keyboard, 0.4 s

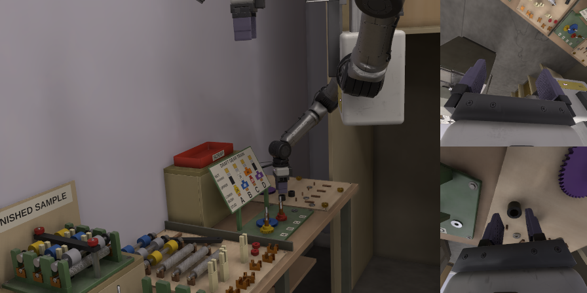R 216 703 2066, 0 100 0, -9 0 100, 42. L 59 26 1225, 0 100 0, 17 0 98, 94. Base. Camera 756, -2 23 97, 100 7 0

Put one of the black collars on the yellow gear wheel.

R> f6 w1
